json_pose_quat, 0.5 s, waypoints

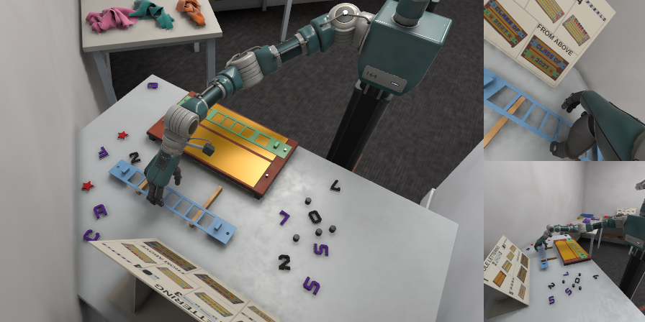R 733 -366 28, -1 0 -100, 100 -3 -1, 66, tips 15 6 124, 24 87 125, 7 87 125, -10 40 66, -21 39 59. Base. Camera 1106 46 886, -54 -27 -79, -52 85 6
{"arm": {"position": [0.733, -0.366, 0.028], "rotation": [0.003, -0.717, -0.697, 0.001], "gripper": 0.066, "thumb": [0.015, 0.006, 0.124], "index": [0.024, 0.087, 0.125], "middle": [0.007, 0.087, 0.125], "ring": [-0.010, 0.040, 0.066], "little": [-0.021, 0.039, 0.059]}, "base": [0.000, 0.000, 0.000]}

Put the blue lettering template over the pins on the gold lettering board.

{"arm": {"position": [0.733, -0.367, -0.002], "rotation": [-0.002, -0.718, -0.696, 0.001], "thumb": [0.015, 0.007, 0.124]}}
